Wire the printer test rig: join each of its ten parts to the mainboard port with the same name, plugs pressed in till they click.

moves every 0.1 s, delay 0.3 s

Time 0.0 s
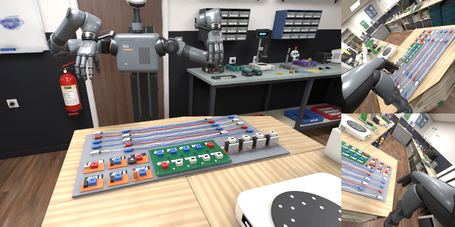C524 R416546457500600500498500400096t517487622i529606624m506607625r482607621e346527529 L549538497500600500502500600096t517513622i529394623m506393625r482393621e569553583

hold
R500497500 L500497500
R500490500e500491500 L500490500e500490500
R500482500e500482500 L500482500e500482501
R500478501e500478500 L500478501e500479500
R500480501e500480500 L499480501e500481500
R500485500e499484500 L500485500e499484501
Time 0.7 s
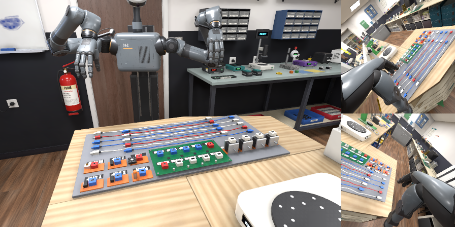C524 R416544457500600500498500400096t517487622i529606624m506607625r482607621e346525529 L550536497500600500502500600096t517513622i529394623m506393625r482393621e570551582

hold
hold
hold
hold
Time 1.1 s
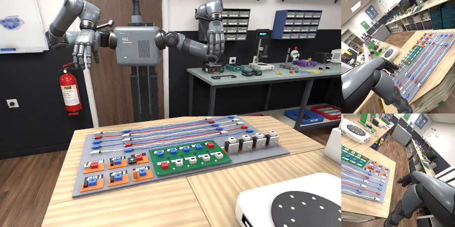C524 R416535457500600500498500400096t517487622i529606624m506607625r482607621e346516529 L550527497500600500502500600096t517513622i529394623m506393625r482393621e569543582

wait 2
Lm500507500r500502500
Lm500533495r502520501
Lm500555474r504551488
Li500501500m500550458r505561459
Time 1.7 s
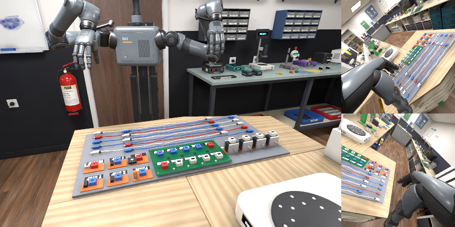C524 R416535457500600500498500400096t517487622i529606623m506607625r482607621e346516529 L550527497500600500502500600096t517513622i529394623m506393625r482393621e569543583

Lm500527462r503542450
Lm500508479
Lm500503492
Lm500501495r500500494
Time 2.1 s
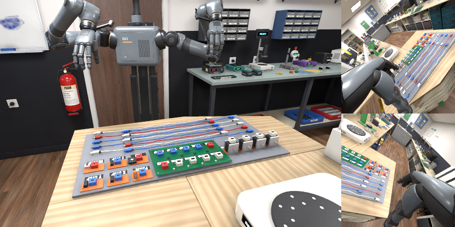C524 R416536457500600500498500400096t517487622i529606623m506607625r482607621e346516529 L550527497500600500502500600079t517513622i529394624m506440609r485433616e569543583

Lm500500496r500499495
Rm500493500r500499500
Rm500467495r502480501
Rm500445474r504449488
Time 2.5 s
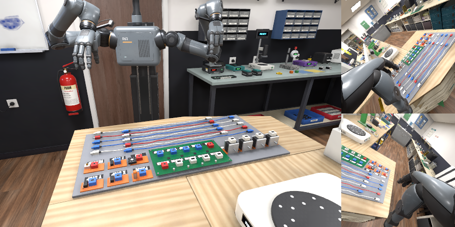C524 R416536457500600500498500400096t517487622i529606623m506607625r482607621e346516529 L550527497500600500502500600070t517513622i529395624m506457577r487461570e569543583

Ri500499500m500450458r505438458
Rm500473462r503459448
Rr500486462
Rm500497493
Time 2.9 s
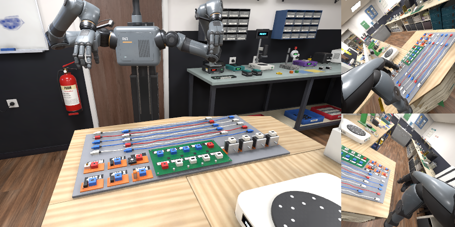C524 R416535457500600500498500400085t517487622i529606623m506571617r484581621e346516529 L550527497500600500502500600071t517513622i529395624m506456575r487460566e569543583

Rm500499494r500500495
hold
B500500505
B501500515
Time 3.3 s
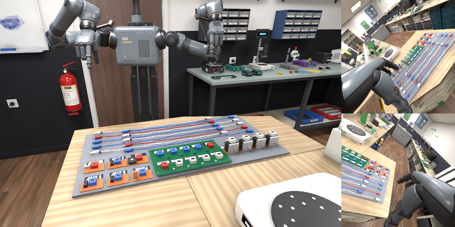C524 R416535457500600500498500400071t517487622i529605624m506544579r487540569e346516529 L550527497500600500502500600071t517513622i529395624m506456575r487460566e569543583

B502500528
R502499500 L501500501 B503500539
L502500501 B504500548
B505500555
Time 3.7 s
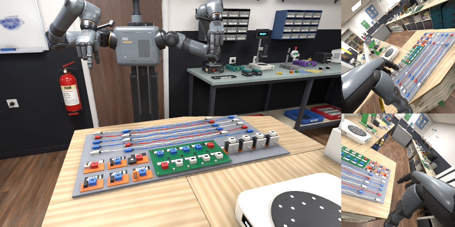C524 R418535456500600500499500400071t517487622i529605624m506544575r487540567e347516527 L551527499500600500500500600071t517513622i529395624m506456575r487460566e570543584

R501500500 L501500501 B505500562
B506500568
B506500573
R501500501 B506500577
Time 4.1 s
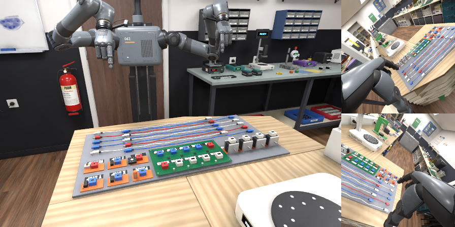C524 R440535452500600500513500401071t517487622i529605624m506544575r487540567e359516513 L565527513500600500486500599071t517513622i529395624m506456575r487460566e572543600

B506500579
B507500579
B507500578
B506500575
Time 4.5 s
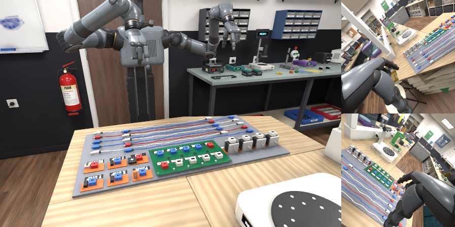C524 R469535452500600500531500405071t517487622i529605624m506544575r487540567e382516494 L581527535500600500468500595071t517513622i529395624m506456575r487460566e570543625

B506500571
B506500564
B505500557
B504500549
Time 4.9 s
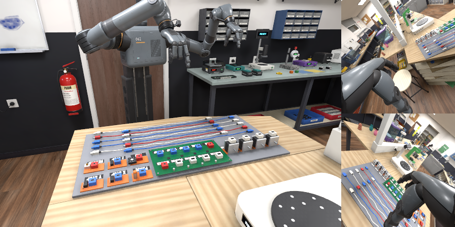C524 R510536461500600500555500417071t517487622i529605624m506544575r487540567e411516479 L596527570500600500444500583071t517513622i529395624m506456575r487460566e563543651

B503500540
R498499499 L499499499 B503500530
B502500519
B501500508
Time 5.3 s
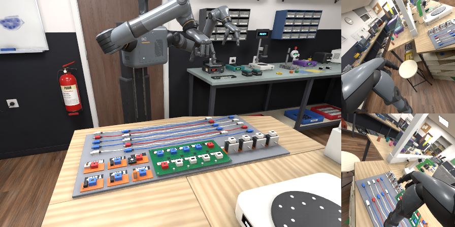C524 R533536471500600500568500427071t517487622i529605624m506544575r487540567e435516473 L600527593500600500431500573071t517513622i529395624m506456575r487460566e553543670

R498501498 L499500498 B505500498
R498500499 B517500489
B531500482
B543499477
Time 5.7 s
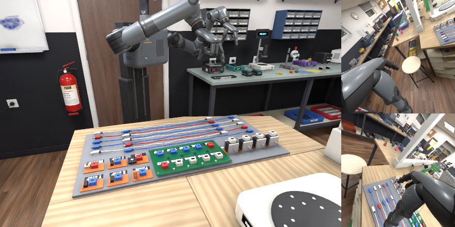C524 R544535478500600500574500433071t517487622i529605624m506544575r487540567e444516472 L601527605500600500426500567071t517513622i529395624m506456575r487460566e549543676

R505505494 L506503493 B552499472
B558498469
B560498469
B558498469
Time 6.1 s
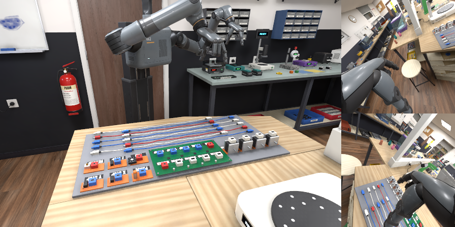C524 R546535466501600499571499429071t517487622i529605624m506544575r487540567e446516464 L609526590501600499429501570071t517513622i529395624m506456575r487460566e562543662

B554499473
R499499501 B546499476
B535499481
R499498503 L498499504 B522500487
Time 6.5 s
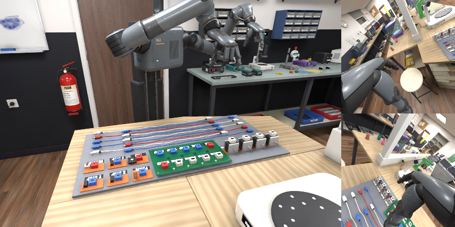C524 R551536437500600500563500422071t517487622i529605624m506544575r487540567e450516446 L626527554500600500436500577071t517513622i529395624m506456575r487460566e586542632

B509500496
hold
hold
hold
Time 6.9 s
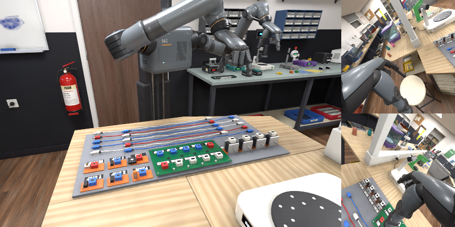C524 R553536419500600501558500419071t517487622i529605624m506544575r487540567e453516435 L635527531500600501441499581071t517513622i529395624m506456575r487460566e599542613

hold
hold
hold
hold
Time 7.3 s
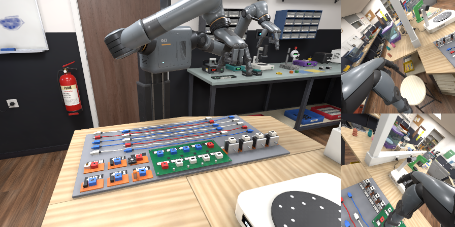C524 R553535421500600500559499419071t517487622i529605624m506544575r487540567e453516435 L635527534500600500441501581071t517513622i529395624m506456575r487460566e599543613

hold
hold
hold
R501502500501500499500
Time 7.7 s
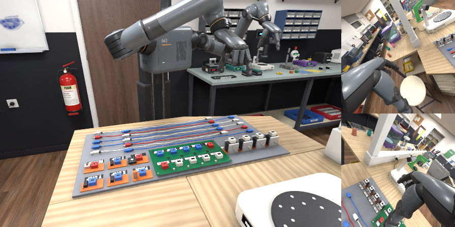C524 R553535420500600500558500419071t517487622i529605624m506544575r487540567e453516435 L635527532500600500441500581071t517513622i529395624m506456575r487460566e599543612

R502504502503501497500
R504507505505501494500
R507510508507502491500
R509512510511503487500e490513501
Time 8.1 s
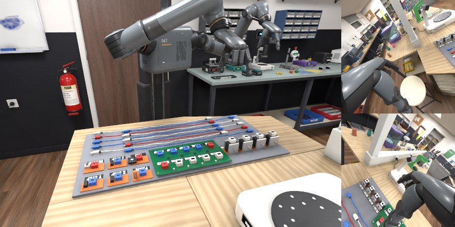C524 R553536420501600500558500419071t517487622i529605624m506544575r487540567e453516435 L635527532500600500441500581071t517513622i529395624m506456575r487460566e599543612

R510514514515504484500e488517502
R510515516518506482500e485521503
R510513518521508480500e483522504
R509510519525510478500e480524506
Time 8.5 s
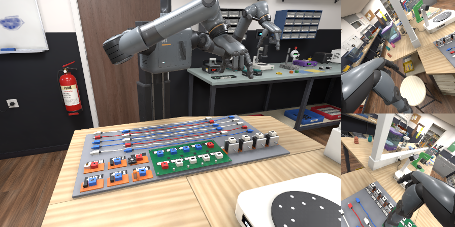C524 R556540423515598512556502417071t517487622i529605624m506544575r487540567e450521435 L635527532500600500441500581071t517513622i529395624m506456575r487460566e599543612

R508506519529511476500e477528509
R504502517532513475500e475529512
R500497514536515474500e472529515
R495492509540517473500e470526517
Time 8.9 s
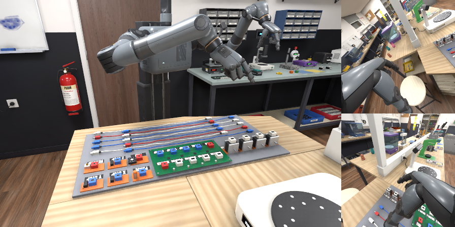C524 R562545432545581537548513413071t517487622i529605624m506544575r487540567e443531437 L635527532500600500441500581071t517513622i529395624m506456575r487460566e599543612

R489488502543518473500e468525520
R482486496545518473500e467525524
R476485488546519473500e467521526
R469487480547520473500e466517528
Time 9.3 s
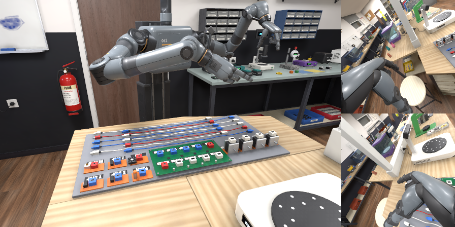C524 R564542439579530553539542418071t517487622i529605624m506544575r487540567e431543443 L635527532500600500441500581071t517513622i529395624m506456575r487460566e599543612

R461490475548520472500e466514530
R455495471547520471500e467511531
R449500468545521471500e469507532
R445505467543521472500e471505532
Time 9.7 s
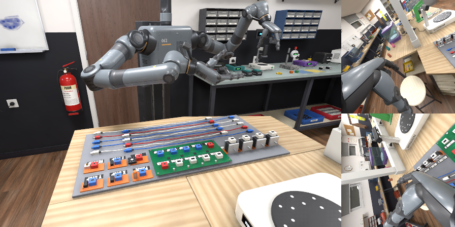C524 R554533433590464525544574448071t517487622i529605624m506544575r487540567e417551454 L635527532500600500441500581071t517513622i529395624m506456575r487460566e599542612

R442510471540520471500e473501531
R440516474536521472500e475498530
R440518478532521473500e478496529
R442520483529520474500e480493526
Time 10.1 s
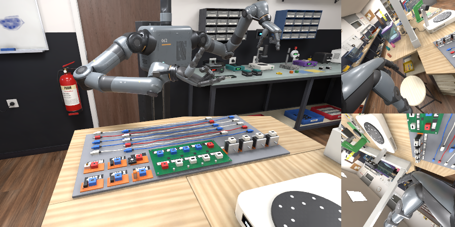C524 R531532417563433461567573484071t517487622i529605624m506544575r487540567e402554468 L635527532500600500441500581071t517513622i529395624m506456575r487460566e599542612

R445521488525519476500e483492523
R449521492521518478500e485492521
R454519495517517481500e488491518
R460516498514516484500e490491514
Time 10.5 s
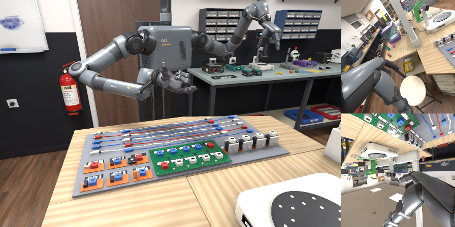C524 R506539406524444420587549492071t517487622i529605624m506544575r487540567e392551480 L635527532500600500441500581071t517513622i529395624m506456575r487460566e599542612

R466514501511514487500e492493512
R473511502508511489500e494495510
R480509502506508492500e497496507
R488505501503505495500e498497504
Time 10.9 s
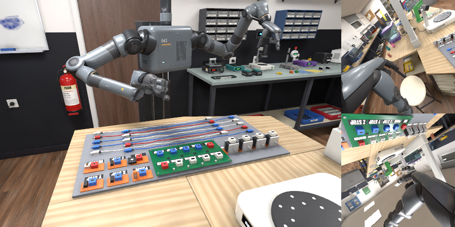C524 R481549403484472405595522477071t517487622i529605624m506544575r487540567e386547489 L635527532500600500441500581071t517513622i529395624m506456575r487460566e599542612

R495502500501503498500
hold
R500500500
hold
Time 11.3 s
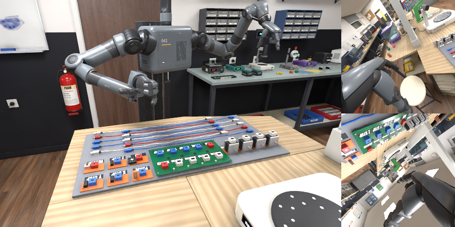C524 R471553404470484406594513468071t517487622i529605624m506544575r487540567e384544492 L635527532500600500441500581071t517513622i529395624m506456575r487460566e599542612

hold
Le501504496
Le503509490
Le503513486
R500502501501501499500t500504501i499491501 L499501498t500496501i499509501e502511488
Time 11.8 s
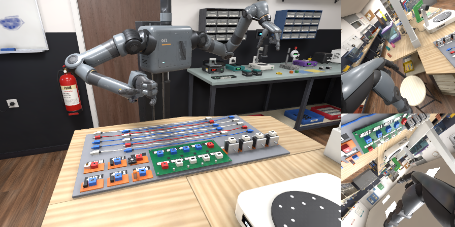C524 R470554404468485407593512466071t517487622i529605624m506544575r487540567e384544492 L635527532500600500441500581071t517513622i529395624m506456575r487460566e599542613

R499506503502504495500i499490501 L494506492501500498500t500491502i499514502e499502501
R498510505502508492500i499492501 L489513486501500496500t500490501i499515501e496496511
R498512506502509491500t500506501i500493501 L484518481501500494500t500488500i499513500e495497510
R498512506502509490500t500508501i500494501 L482521477501500493500t500488500i499511500
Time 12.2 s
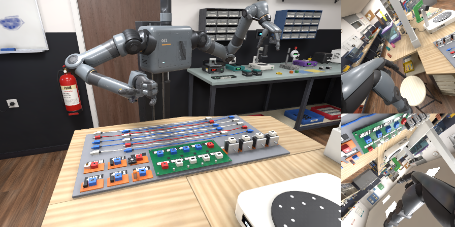C524 R470554404467485407593512465068t517488622i529602624m506544575r487540567e384545492 L635527532500600500441500581068t517512622i529398624m506456575r487460566e600547608

R498512506503509490500i500495500 L481522475502500493500t500488500i499512500
R498511506503508492500t500505500 L483521478502500494500t500486500i499512500
R499508504502506494500t500504500i500497500 L488515484500500495500t500488500i499512500
R499505503501504496500t500504500i500496500 L492509490500501497500t500490500i499511500
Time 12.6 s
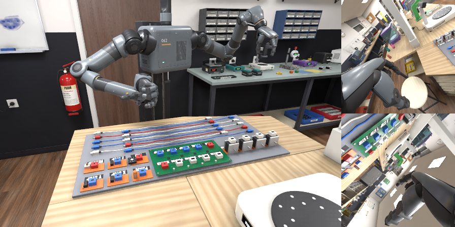C524 R469559406454494411589500454055t517496624i528591625m506544575r487540567e388555493 L629534524509600502441504581044t517497623i527416625m506456575r487460566e599546611

R499504503501503497500t500504500i500496500 L493507492500501498500t500492500i500506500e501510492
R499504502501503497500t500504500i500496500 L496507493500500497500t500492500i500504500e499533475
R499504501501503497500t500504500i500496500 L497507492500499496500t500501500i500503499e491560449
R499506502501504495500i500496500 L491510486501500496500t500494498i499510497m500500498r500500499e479572425
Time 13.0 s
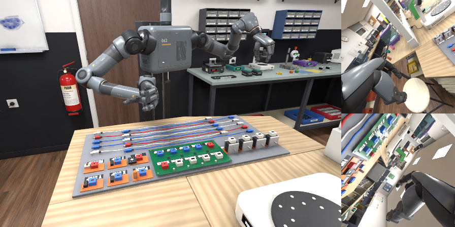C524 R468563408446502416584493446047t517502624i527587625m506544575r487540567e392562495 L623541517516599504442507581022t517483624i526431625m506456575r487460566e599544612

R499509504502507493500t500503500i500495500 L482516478502501495500t500497500i500499500m500501500r500500501e472558431
R497511505502509491500t499503500i499495500 L479520475502501494500t500496500i500497501m500500501r500500501e477531462
R497512506502509491500i499495500 L480521476502500493500t500501501i500497501m500500501e489511490
R498511507502509491500t500503500i500495500 L481523478502500493500t500491498i499510497m500500498r500500498e497502500
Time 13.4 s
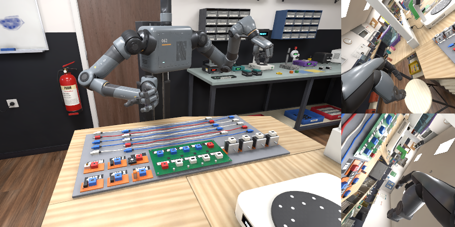C524 R468565410442506419580489441040t517506624i527582625m506544575r487540567e395565496 L621545513521598504442510581014t517477623i525438624m506456574r487460566e595567591

R498511507503509490500i499494500 L482524477502500493500t500499500i500499500m500499500r500500499
R498512505503509490500t500503500i499494500 L482523475501500493500m500500501
R497512504503509491500t500504500i500494500 L481522475501500493500t500503501m500500501r500500501
R496512505503509491500t500504500i500494500 L481523476502500493500
